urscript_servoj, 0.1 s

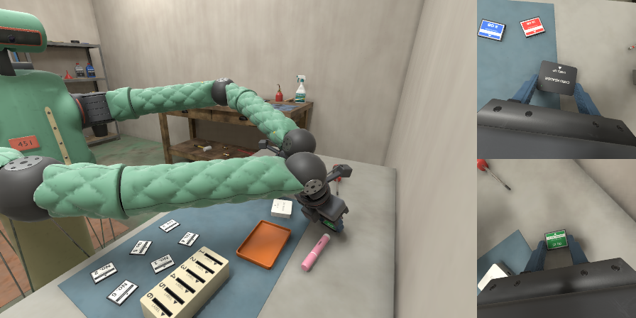R joints 86 -6 -84 38 -83 58 -26, 1052 279 17, 24 52 -82, 91 -42 0, 42. L joints 100 41 -110 77 -69 109 -159, 829 352 19, -53 14 -84, 25 97 0, 69. Torso joints 537. Camera 1121 -255 393, -51 78 -38, 84 54 -1
servoj([1.4997, -0.0991, -1.4724, 0.6705, -1.4541, 1.0052, -0.4481]) # right
rq_move(159) # right
servoj([1.7446, 0.7071, -1.9181, 1.3492, -1.2009, 1.9075, -2.7782]) # left
rq_move(95) # left
set_torso([0.537])

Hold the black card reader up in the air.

servoj([1.5201, -0.0862, -1.4616, 0.6966, -1.4420, 1.0338, -0.4568]) # right
rq_move(181) # right
servoj([1.7486, 0.7202, -1.8991, 1.3360, -1.1385, 1.9063, -2.6545]) # left
rq_move(117) # left
